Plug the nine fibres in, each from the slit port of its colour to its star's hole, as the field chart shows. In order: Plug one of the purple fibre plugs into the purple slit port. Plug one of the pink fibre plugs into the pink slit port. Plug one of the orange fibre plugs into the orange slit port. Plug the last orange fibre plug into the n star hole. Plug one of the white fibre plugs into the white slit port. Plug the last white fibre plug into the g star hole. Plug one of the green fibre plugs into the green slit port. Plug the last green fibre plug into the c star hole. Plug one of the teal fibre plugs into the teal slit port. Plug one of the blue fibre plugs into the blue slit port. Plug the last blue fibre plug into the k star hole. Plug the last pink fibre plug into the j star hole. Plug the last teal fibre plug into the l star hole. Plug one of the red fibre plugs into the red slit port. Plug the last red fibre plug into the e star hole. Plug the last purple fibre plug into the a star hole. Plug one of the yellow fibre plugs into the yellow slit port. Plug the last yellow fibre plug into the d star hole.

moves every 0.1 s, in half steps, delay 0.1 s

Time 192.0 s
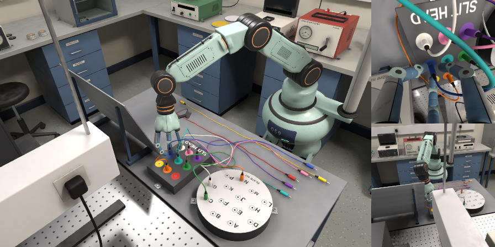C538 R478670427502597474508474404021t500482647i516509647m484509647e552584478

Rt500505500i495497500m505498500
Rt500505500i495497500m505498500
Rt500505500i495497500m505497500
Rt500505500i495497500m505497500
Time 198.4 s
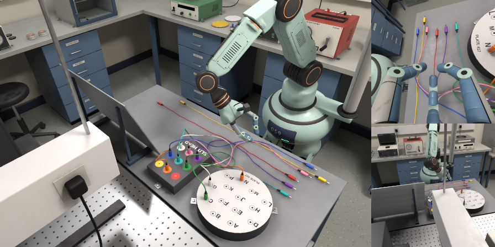C538 R555662433563571468422560479022t500477647i515509647m485509646e575563484

R582522507515542469500
R585522508515542469500
R589524507515544467500
R590528502515542467500
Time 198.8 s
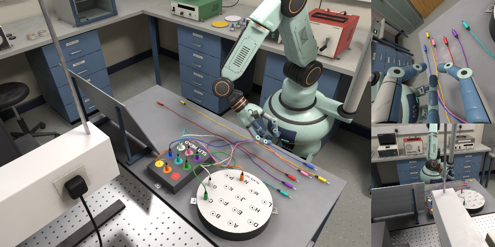C538 R574666434566559454437577510022t500477647i515509647m485509646e579560486

R590534499515542469500
R580540494513538473500
R563540489511530477500
R543538484507518485500
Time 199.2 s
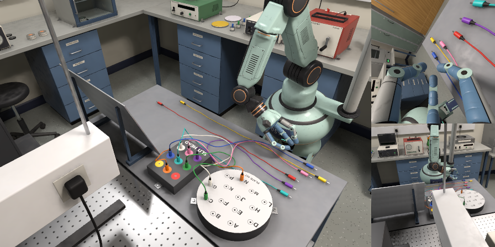C538 R591674432563551441461586533022t500477647i515509647m485509646e578561483

R525532484
R513520491
R503506498500500500500
hold
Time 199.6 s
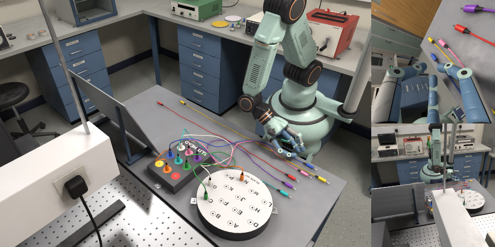C538 R594679430562550440464587535022t500477647i515509647m485509646e576564479

hold
R511500485
R522502469500502500500
R531508461
